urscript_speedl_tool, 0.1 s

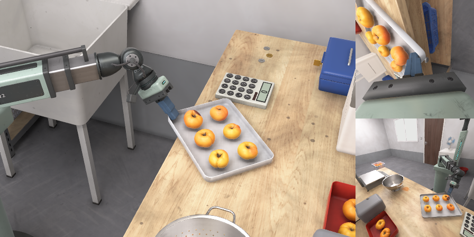R -5 976 1150, 59 76 -28, -68 65 33, 0. Camera 1004, 1 65 76, 100 -1 0

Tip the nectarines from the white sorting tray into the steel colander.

speedl(in_tool([-0.009, 0.086, -0.072, 0.00, 0.00, 0.00]), a=5)
rq_move(255)
